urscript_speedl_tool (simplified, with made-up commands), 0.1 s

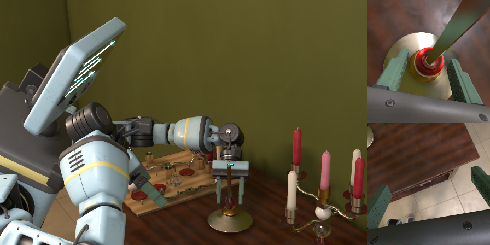R -93 574 1077, 54 82 20, 34 0 -94, 110. L 104 852 1501, -9 75 -65, -99 0 14, 54. Base. Camera 928, -2 37 93, 100 4 0

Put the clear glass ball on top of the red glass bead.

right: speedl(in_tool([0.000, 0.000, 0.000, 0.00, 0.00, 0.00]), a=5)
right: rq_move(0)
left: speedl(in_tool([-0.031, 0.048, -0.144, 0.00, 0.00, 0.00]), a=5)
left: rq_move(129)
set_base([0.000, 0.000, 0.00])
